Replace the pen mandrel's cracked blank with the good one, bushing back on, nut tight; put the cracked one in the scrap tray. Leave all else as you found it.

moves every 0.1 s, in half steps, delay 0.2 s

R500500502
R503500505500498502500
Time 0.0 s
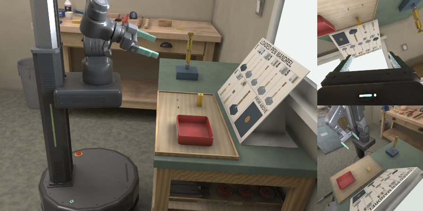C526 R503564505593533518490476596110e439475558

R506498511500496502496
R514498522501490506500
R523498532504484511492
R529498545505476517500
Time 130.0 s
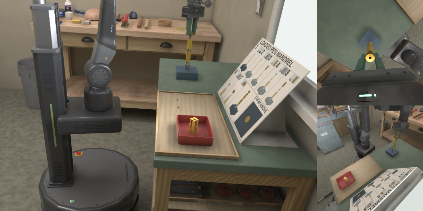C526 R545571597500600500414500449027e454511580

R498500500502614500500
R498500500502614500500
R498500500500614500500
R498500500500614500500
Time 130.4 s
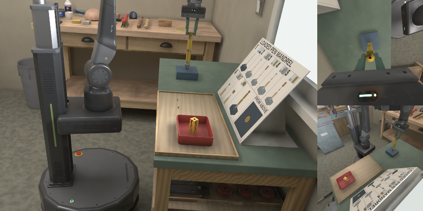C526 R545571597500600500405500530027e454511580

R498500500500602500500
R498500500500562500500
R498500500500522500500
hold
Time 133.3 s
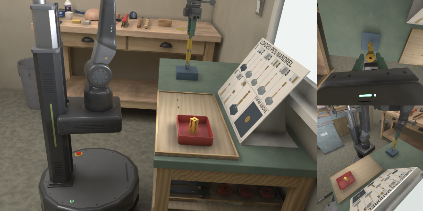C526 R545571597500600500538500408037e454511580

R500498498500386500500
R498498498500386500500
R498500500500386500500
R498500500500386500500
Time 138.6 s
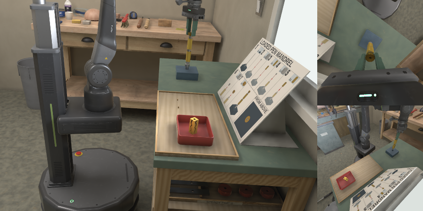C526 R545571597500600500445500584027e454511580

hold
hold
hold
R498500500
R498500500500472500500
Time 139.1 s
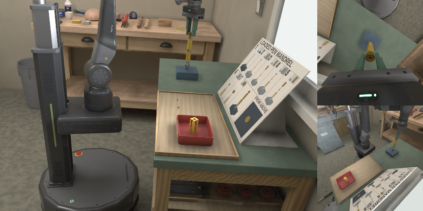C526 R545571597500600500446500584037e454511580

R498500500500426500500
R498498500500396500500
R498498498500388500500
R500498498500386500500
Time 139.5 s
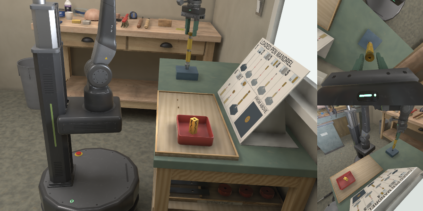C526 R545571597500600500414500552037e454511580

R500500498500386500500
R500500500500386500500
R498500500500388500500
R498498500500388500500
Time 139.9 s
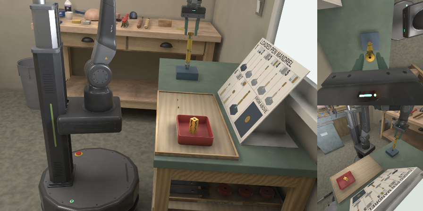C526 R545571597500600500402500481037e454511580

R498498498500386500500
R498500498500386500500
R498500500500386500500
R500498500500386500500
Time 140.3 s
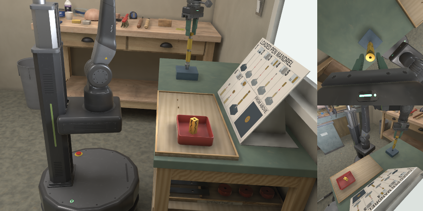C526 R545571597501600500448500415037e454511580

R500498500498386500500
R500500498498388500500
R498500500500388500500
R498500498500386500500
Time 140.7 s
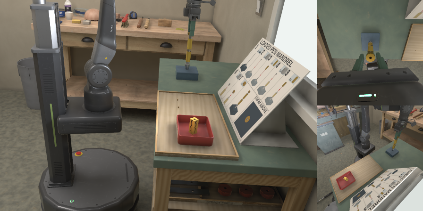C526 R545571597500600500528500404037e454511580

R498498498500386500500
R498498500500386500500
R500500500500386500500
R500500500498386500500
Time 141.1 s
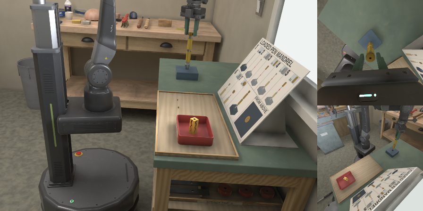C526 R545571597500600500590500456037e454511580

R498498498498388500500
R498498500500388500500
R498500498500386500500
R500500498500386500500
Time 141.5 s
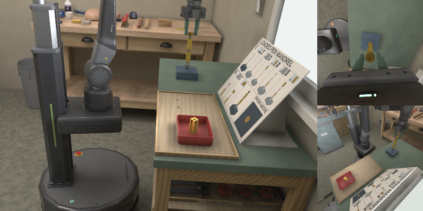C526 R545571597500600500588500547037e454511580

R498498500500386500500
R498498500500386500500
R498500500500388500500
R500500498500416500500
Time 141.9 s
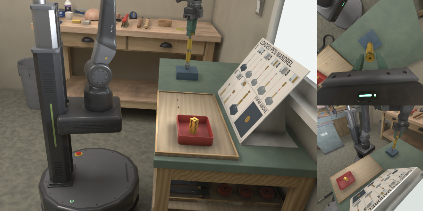C526 R545571597500600500524500597037e454511580

R500498498500460500500
hold
R498500500500500500484
R498500500
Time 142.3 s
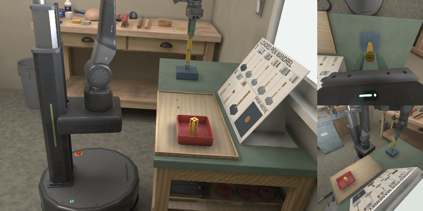C526 R545571597500600500486500599037e454511580

hold
hold
hold
hold
hold
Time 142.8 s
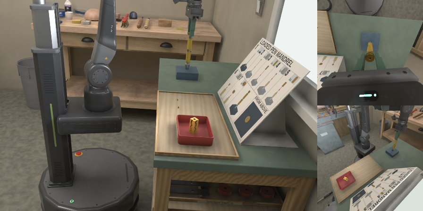C526 R545571597500600500486500599027e454511580

R498500500500528500491
R498500500500574500500
R498500500500604500500
R498500500500612500500
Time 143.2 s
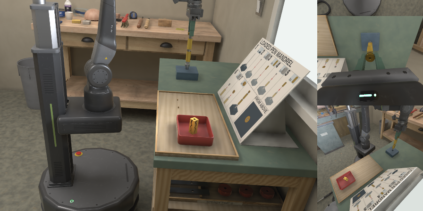C526 R545571597500600500511500599027e454511580

R498500500500614498500
R498500500500614498500
R498500500500614500500
R498500500502614500500
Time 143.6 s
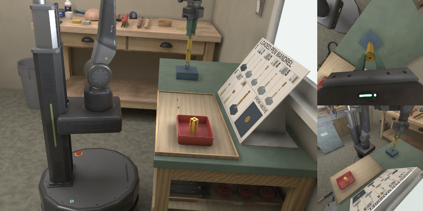C526 R545571597500600499581500559027e454511580

R498500500502614500500
R498500500500614500500
R498500500500612500500
R498500500500612498500
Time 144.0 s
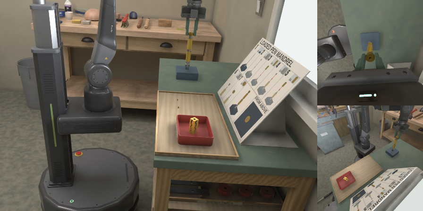C526 R545571597500600500595500469027e454511580

R498500500500614498500
R498500500500614500500
R498500500500614500500
R498498500500614500500
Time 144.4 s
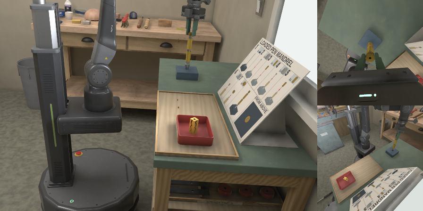C526 R545571597500600500551500414027e454511580

R498498500500614500500
R498498500500614498500
R498500500500614498500
R496500501500614500500
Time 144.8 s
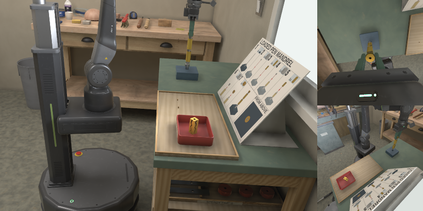C526 R545571597500600500460500408027e454511580

R496500503500614500500
R498498502500612500500
R498498502500612500500
R498498502500614500500
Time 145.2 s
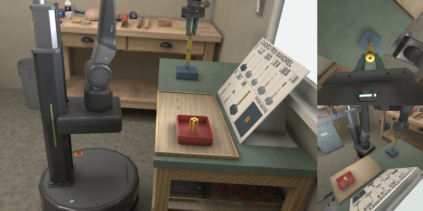C526 R545571597500600500409500458027e454511580

R498500502500614500500
R498500502500614498500
R498500502500614498500
R498498502500612498500
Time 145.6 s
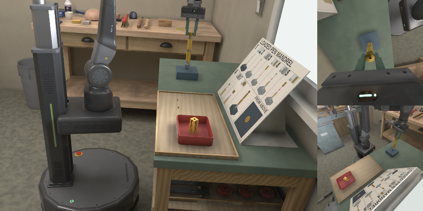C526 R545571597500600500408500539027e454511580

R498498502500584498500
R498498502500540498500
hold
hold
